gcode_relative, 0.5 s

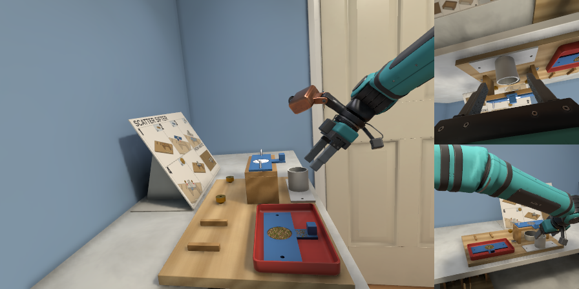R 629 -93 101, 41 54 -73, -80 60 0, 78. Camera 162 400 279, 90 -41 -16, -43 -90 -10

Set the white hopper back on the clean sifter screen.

G91 G1 X7.8 Y10.1 Z-13.1
